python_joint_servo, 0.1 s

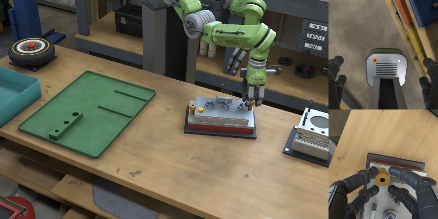R joints -5 39 7 64 125 142 157, 631 -153 92, 0 0 -100, 89 -46 0, 17, tips 19 -16 146, 18 17 147, -18 16 146, -18 -15 147. L joints -27 -30 65 76 124 143 -120, 385 46 54, 0 0 -100, 0 -100 0, 126, tips 18 74 147, 18 -74 147, -18 -74 147, -18 74 147. Torso joints 731. Base. Camera 1515 -1116 984, -67 44 -60, 54 84 2
right.servo_j([-0.082, 0.681, 0.123, 1.113, 2.176, 2.474, 2.733])
right.gripper.move(0.017)
right.move_thumb(0.019, -0.016, 0.146)
right.move_index(0.018, 0.017, 0.147)
right.move_middle(-0.018, 0.016, 0.146)
right.move_ring(-0.018, -0.015, 0.147)
left.servo_j([-0.463, -0.529, 1.133, 1.322, 2.163, 2.492, -2.086])
left.gripper.move(0.126)
left.move_thumb(0.018, 0.074, 0.147)
left.move_index(0.018, -0.074, 0.147)
left.move_middle(-0.018, -0.074, 0.147)
left.move_ring(-0.018, 0.074, 0.147)
torso.move(0.731)
base.move(0.000, 0.000, 0.000)

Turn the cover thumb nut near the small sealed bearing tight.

right.servo_j([-0.084, 0.670, 0.155, 1.086, 2.183, 2.465, 2.423])
right.move_thumb(0.019, -0.015, 0.146)
right.move_index(0.018, 0.017, 0.146)
right.move_ring(-0.018, -0.016, 0.147)
